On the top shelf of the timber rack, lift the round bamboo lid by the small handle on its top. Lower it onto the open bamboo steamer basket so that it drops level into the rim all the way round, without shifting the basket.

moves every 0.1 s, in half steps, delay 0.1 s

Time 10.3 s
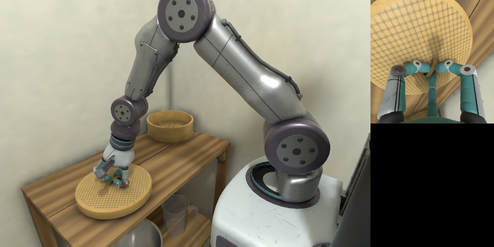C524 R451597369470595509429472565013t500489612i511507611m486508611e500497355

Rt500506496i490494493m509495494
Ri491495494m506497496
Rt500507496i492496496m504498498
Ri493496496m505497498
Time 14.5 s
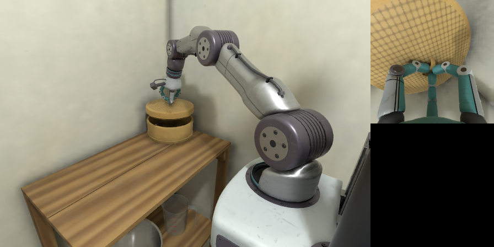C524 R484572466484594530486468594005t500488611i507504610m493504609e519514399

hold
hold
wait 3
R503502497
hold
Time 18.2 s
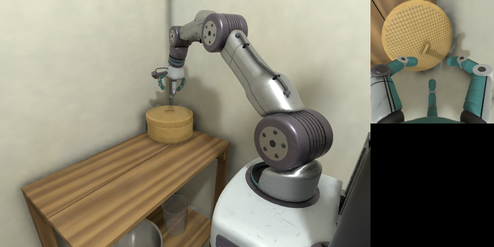C524 R486558462482593533487465593056t500466615i530517615m470517615e523502392

R523466461
R517482472500500500500
R508494486
hold
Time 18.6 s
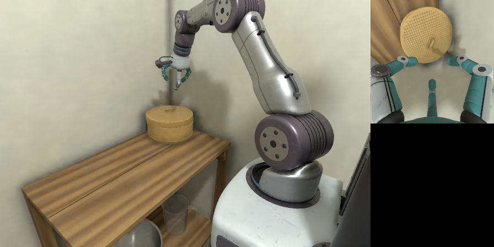C524 R490549453482592534487463592056t500465615i530517615m470517615e528492384

hold
R501502501
hold
hold
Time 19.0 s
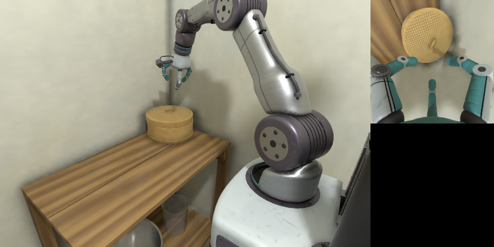C524 R491549453482592534487464592056t500465615i530517615m470517615e528492383

hold
hold
hold
hold
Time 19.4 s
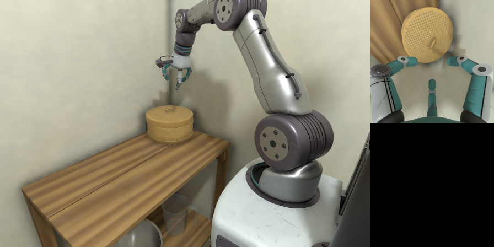C524 R491549453482592534487464592056t500465615i530517615m470517615e528492383

hold
hold
hold
hold
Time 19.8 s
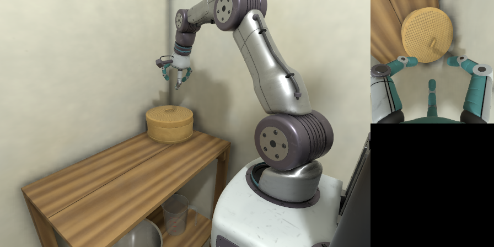C524 R491549453482592534487464592056t500465615i530517615m470517615e528492383

done
